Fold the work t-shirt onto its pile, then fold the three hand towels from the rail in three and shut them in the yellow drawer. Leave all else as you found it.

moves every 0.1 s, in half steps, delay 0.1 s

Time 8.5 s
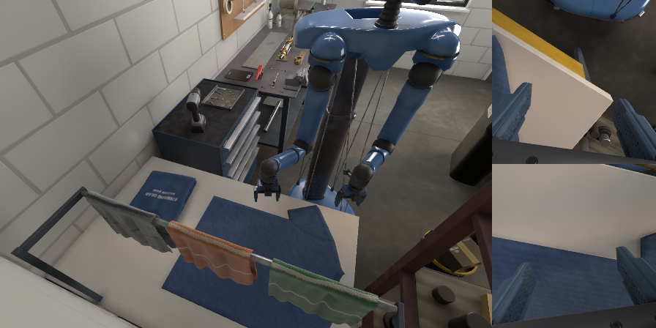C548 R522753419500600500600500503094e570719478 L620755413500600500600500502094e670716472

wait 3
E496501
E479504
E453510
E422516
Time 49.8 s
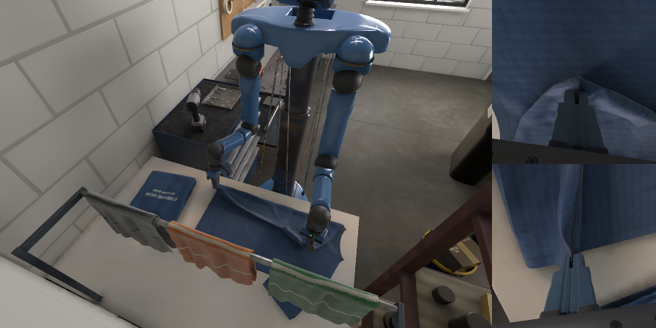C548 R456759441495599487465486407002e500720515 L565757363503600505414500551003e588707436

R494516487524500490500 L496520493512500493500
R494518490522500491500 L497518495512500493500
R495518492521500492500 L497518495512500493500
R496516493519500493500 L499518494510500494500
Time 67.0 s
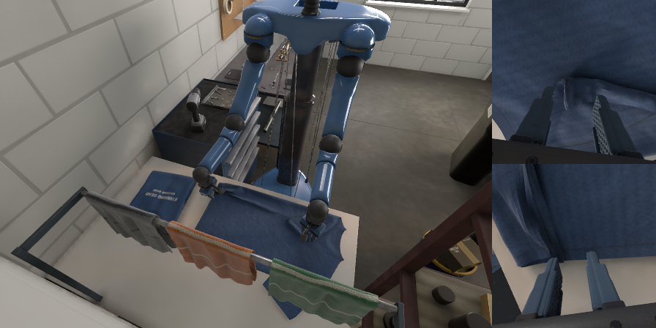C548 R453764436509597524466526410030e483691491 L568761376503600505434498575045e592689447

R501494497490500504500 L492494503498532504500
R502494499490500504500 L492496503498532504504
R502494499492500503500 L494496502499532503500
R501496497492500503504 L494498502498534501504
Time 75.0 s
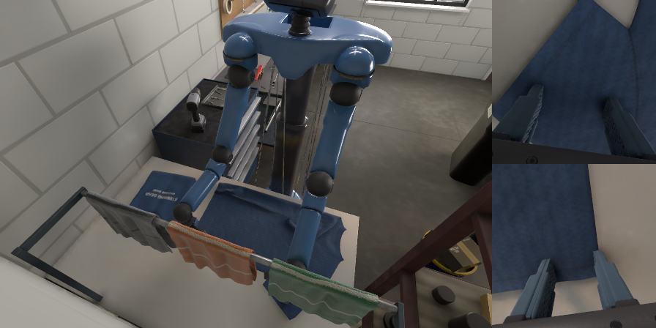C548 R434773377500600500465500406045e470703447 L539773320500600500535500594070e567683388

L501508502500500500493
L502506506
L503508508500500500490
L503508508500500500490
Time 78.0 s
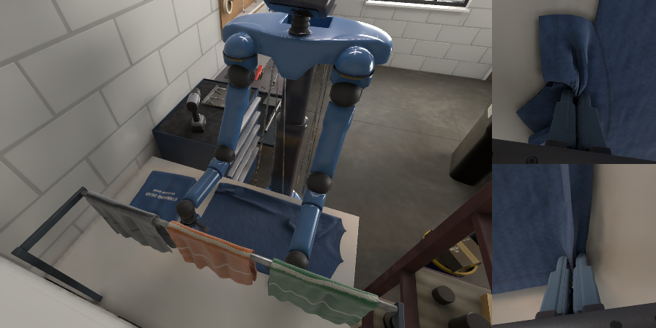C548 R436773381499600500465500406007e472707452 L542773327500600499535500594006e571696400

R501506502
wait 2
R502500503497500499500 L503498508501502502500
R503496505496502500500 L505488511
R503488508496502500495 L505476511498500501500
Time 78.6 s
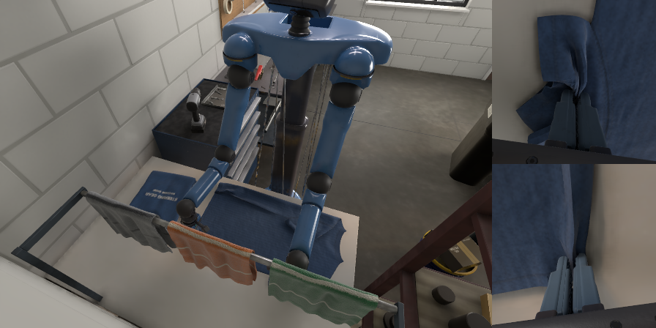C548 R436772382499600498464498407007e473708454 L542772328499600500536500593006e572698402

R503482508494500502500 L507468515496500500500
R502482511492500503500 L506464517492500503500
R503480512490500504500 L507464519492500503500
R506482513489500505500 L509464522490500504500
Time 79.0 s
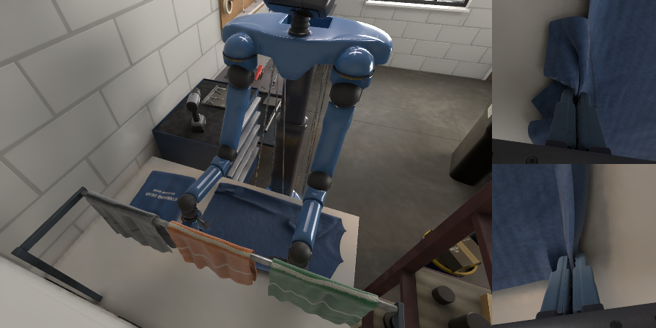C548 R436769384498600494464493407005e474710457 L543765331498600495536505593006e574703407

R506482513487500506500 L509466525489500505500
R505482516484500505500 L511470529489500505500
R507484519483500506500 L513472532487500506500
R509486522479500508500 L516474540481500507500
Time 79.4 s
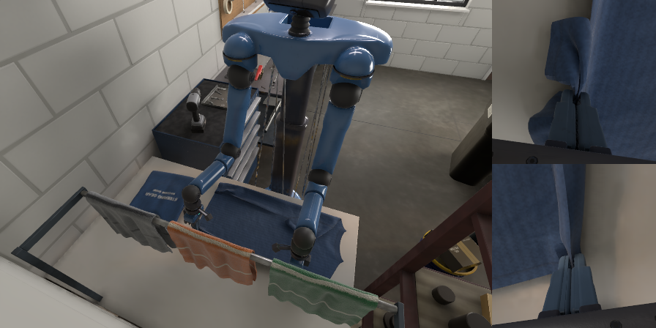C548 R438765387494598483465482408004e478714466 L546758337495599487535514592006e578709417

R509486525476500510500 L517476546476500508500
R511486529473500510500 L519478549473500510500
R512486530473500510500 L520482551471500511495
R512492530471500511500 L520488551471500511500
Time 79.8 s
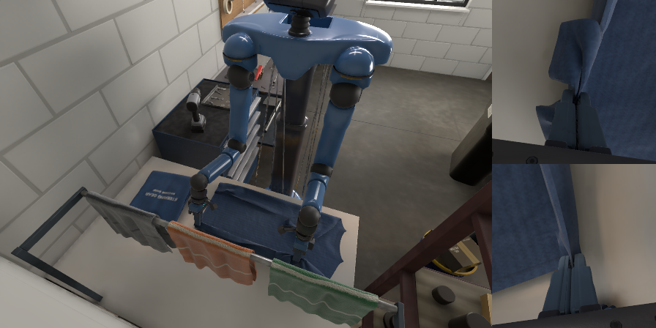C548 R440762393487593465467463413004e485718480 L550753347488594469534534588006e585717434

R511496529471500511500 L519496549471500511500
R511502529471500511500 L519504549471500511500
R511506529471500511500 L519508549471500511500
R511508529471500511500 L518512548471500511500
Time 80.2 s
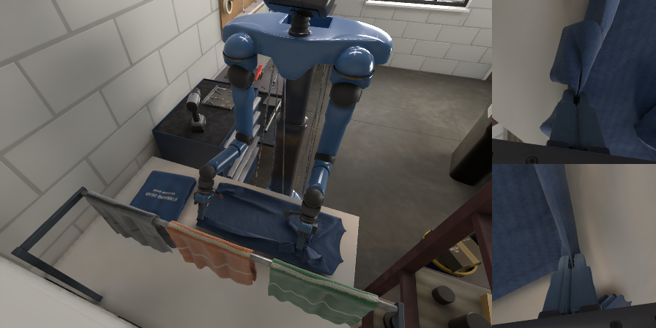C548 R442762399480582446471443423004e495720496 L554752358480584449530554578005e595720457

R510508527471500511500 L517514546473500510500
R508508524475500509500 L516516540476500510500
R506508517478500509500 L513516532478500509500
R506510513481500507500 L510516527481500507500
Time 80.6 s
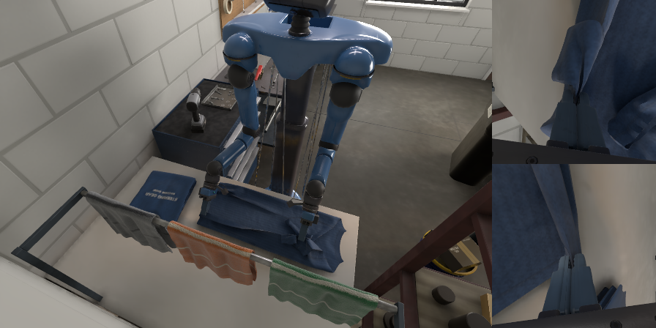C548 R444763405475568431476427436004e504718510 L558755368474571434525571566005e604716478

R506512513483500506500 L508516524483500506500
R505510511484500505500 L507518522484500505500
R504510510485502507500 L507518519485500507500
R503510508487500506500 L507516515487500506500
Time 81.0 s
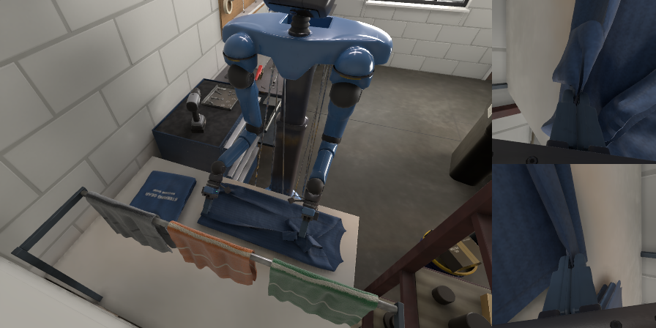C548 R446766407471557423479418446004e509716515 L559759373471561426522579557005e609712488

R503510508490500504500 L505514511490500504500
R502508506492500503500 L504514510492500503500
R502506503494500502500 L502512506492500503500
L500508504
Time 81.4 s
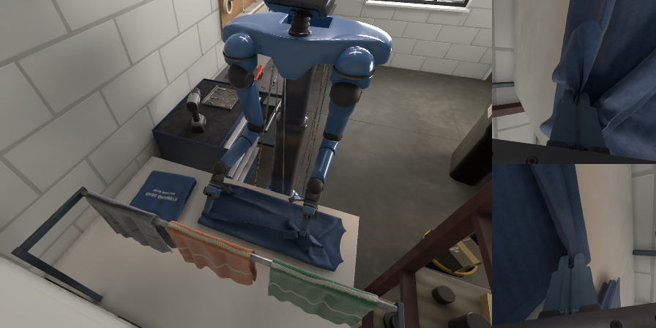C548 R446768409470551419482414453004e511715517 L560762376470554422519584551004e611711492

R500500500498500501500
hold
hold
hold
R501500502 L502502503
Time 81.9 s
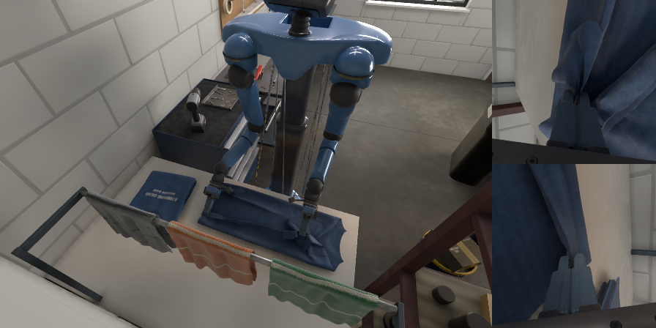C548 R446768409469550419482413453004e511715517 L560763376469553421519585550004e611710492

R503500505 L503506505
R503500508 L504508507
R502498506500500500512 L504508510500500500511
R502498503
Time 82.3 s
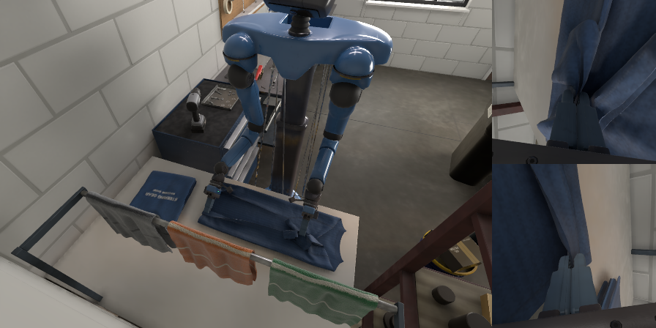C548 R446768410469550419482413453004e512714517 L561765378469554421519584550004e611710493

L501502502
R500500500
hold
hold
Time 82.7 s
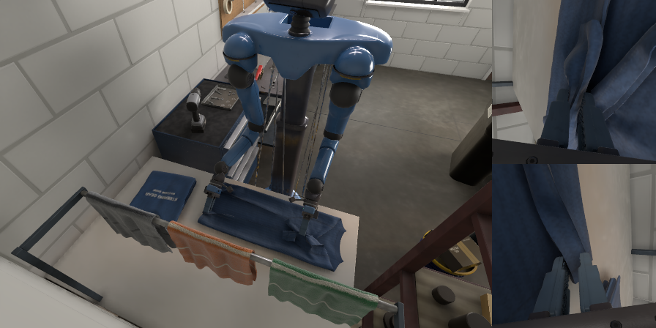C548 R447768410469550419482413453016e512714518 L561765378469553421519585550015e611710493

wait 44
R501498502 L501498502500498500503
R504492510506500498500 L504494510503498498500
R509486518512498497504 L507488519510498496507
R512480523521496499500 L507482522515500493500
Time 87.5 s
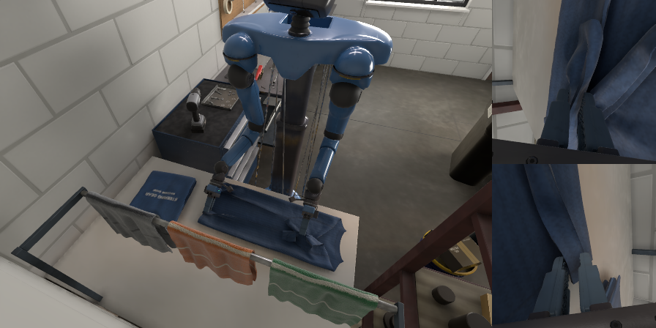C548 R447767411470552420482414452016e513714518 L562764379470554421519584551016e612709494

R510476524526492500508 L506478520519500493504
R511476517530490502500 L503476512521500492500
R510478508533488503503 L500478504521502489500
R512480500530484507500 L496480498520506487500
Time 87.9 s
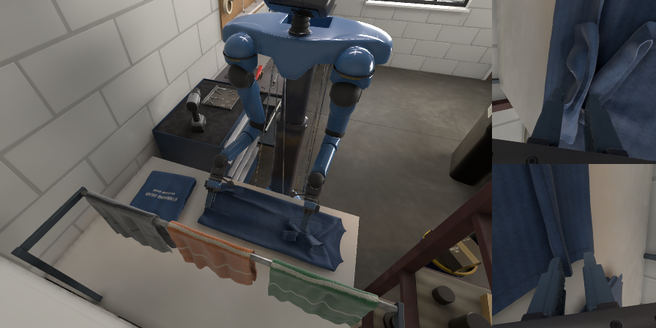C548 R450762416474568431486427433027e512714520 L563759383474567431524574563026e613709494

R514482496528478511503 L495482492518508487505
R517484494526476512500 L493482488515508486500
R520486494525476510500 L493484488513510487500
R522486493524474511500 L493486488513510487500
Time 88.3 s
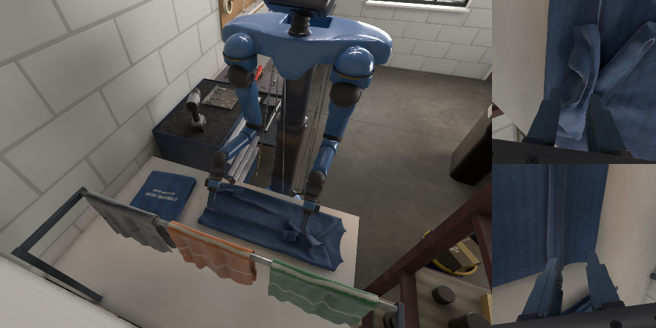C548 R453758415478579443503442418030e507716517 L561755381478578442535562570031e609713486

R521486492523472509505 L491488486513510487504
R521488492523472509500 L490488485513512487500
R522490491523472509500 L492488484511512488500
R525492491520472509500 L492488484511512488500
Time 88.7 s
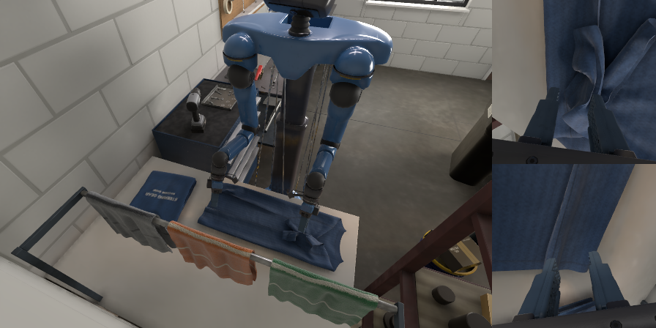C548 R457755414482586452523456413035e503717513 L560753379481585450545553572035e605716479

R525490491519470507504 L490490485511512488504
R525492491519470507500 L489492483511512488500
R524494490519470507500 L489494483511512488500
R526498488519468507500 L488496481511512491500
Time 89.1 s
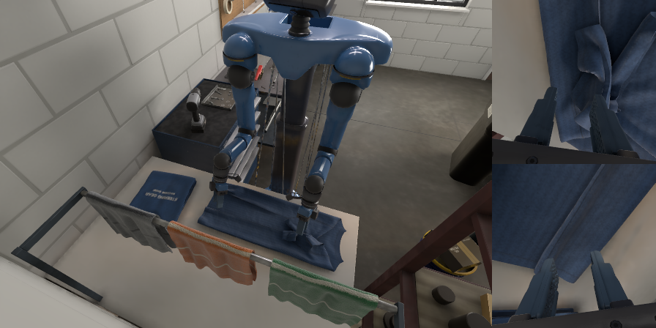C548 R463753412486591462544472415039e498718507 L558751375485590459556542571039e600718468

R528498487516468507503 L486500478511512491500
R530500488515468505500 L485500476511514491500
R532500487517468504500 L485500476511514491504
R533502484517466504500 L485500476511512491500
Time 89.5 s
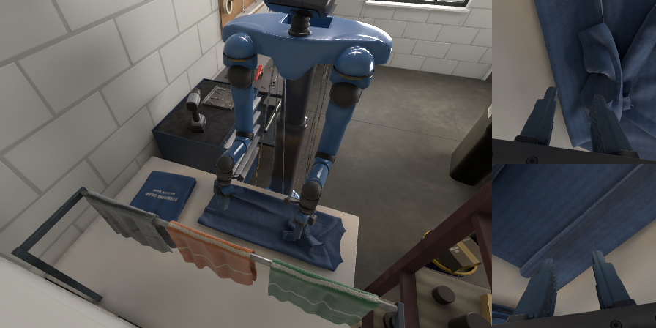C548 R469753409489595471565485426042e495719501 L555750370488594468566531568039e595720457

R534500483514466503503 L484502475510512494505
R534500483514468503500 L482502471510514494500
R536502482514466503500 L481502470510514494500
R538502481513466501500 L479502471510514494500
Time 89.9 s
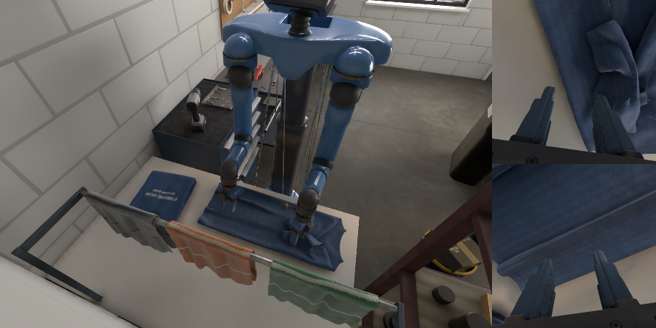C548 R476753406492598480582495444045e493720493 L551751364491597477574522563044e589719446

R538502481512466500500 L478502469509514492503
R539504480512466500500 L477504467509514492500
R541504479512466500503 L478506464510512494500
R544504477510466501500 L475506461510512496500
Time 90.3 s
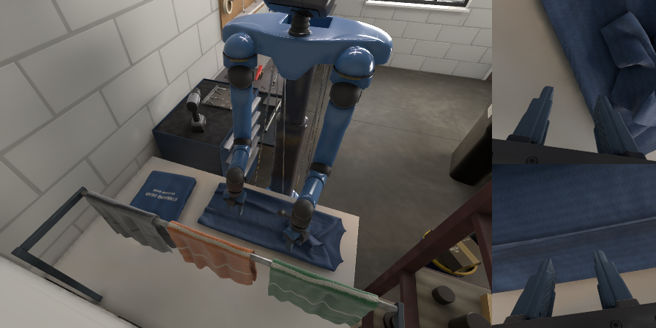C548 R486754401496599489595501470045e493719483 L546752356495599486583512555047e582715432

R546506476509464499504 L473508460510514496500
R546506476509464499500 L473510460507514496500
R547508473508464497500 L472510459507514496503
R548510472508464497500 L470512455507514496500
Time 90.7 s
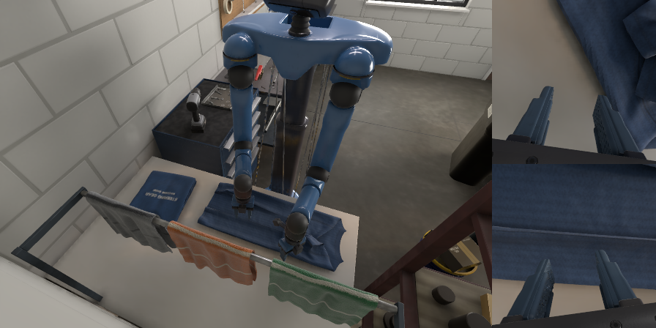C548 R495755396498600495600502494049e494718476 L541754349497600493588506548047e577712423

R550510471506466498500 L468514454506514498500
R548510472504468500500 L471516454506514498500
R543512475502472499500 L473516458503512498500
R535510480501478497500 L477512467502510499500
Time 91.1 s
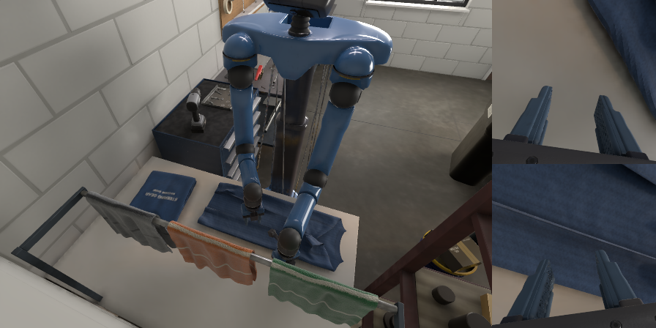C548 R506758390499600500598501520049e496716468 L534757338499600499592501538050e571704410

R525506487502484499500 L483508477502506499500
R512502493500490500500 L491504489
R505500497
hold
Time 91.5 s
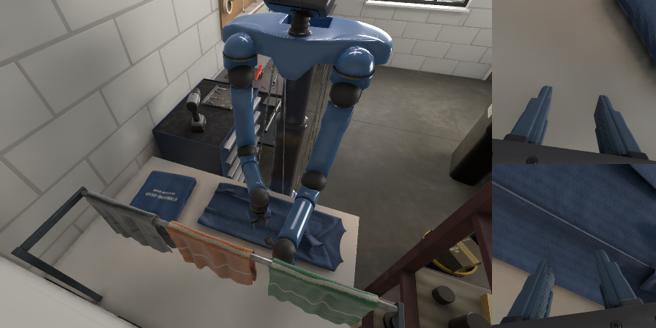C548 R511760386500600500594500533049e498714464 L530760333500600500594500534050e567698404

hold
hold
L500500500500502500500
B499500497
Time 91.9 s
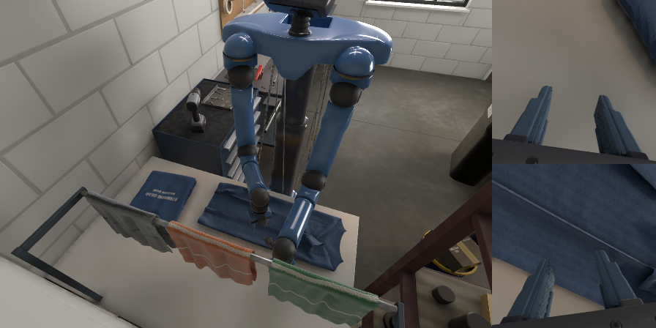C548 R512760386500600500594500533049e498714464 L530760333500600500594500534050e567698404

B497500489
B495500477
B493500465
B491500454
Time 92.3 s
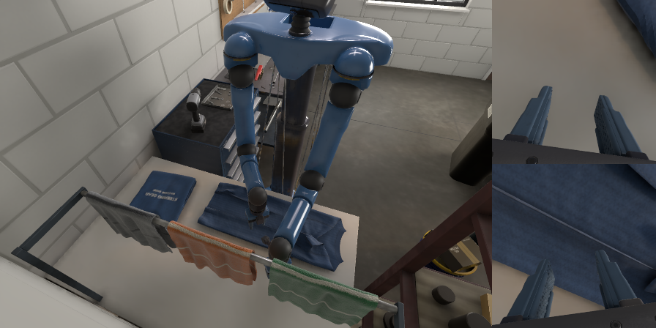C548 R508760388500600500595500530049e498714467 L525760335500600500595500530050e564698404

B488500444
B487501437
B486501431
B485501427
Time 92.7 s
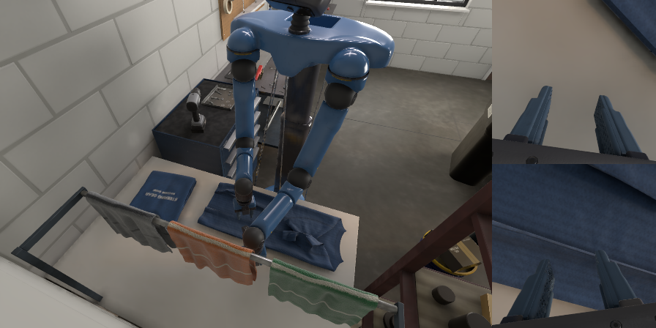C548 R491760404500600500599500511049e496714485 L497760348500600500599500511050e547698409

B484501425
B485501425
B485501427
B486501431
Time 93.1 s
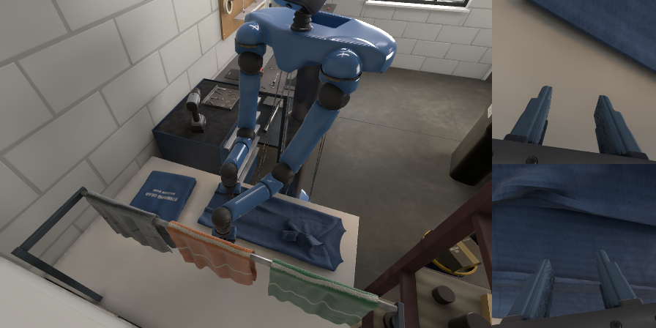C548 R475760426500600500599500488049e498714504 L469760370500600500599500488050e531698418

B487500437
B489500445
B491500455
B493501465
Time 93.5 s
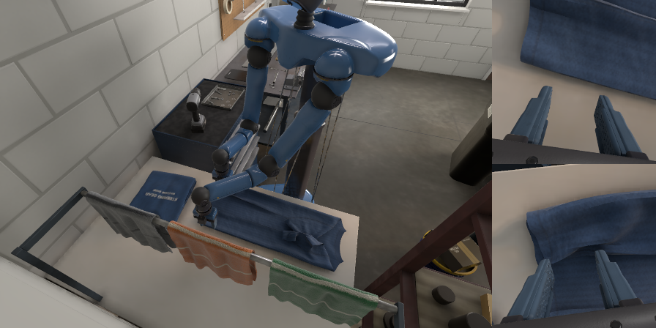C548 R467760444500600500596500472049e502714515 L451760390500600500596500472050e522698426

L501500498 B495500476
B498500489
hold
hold
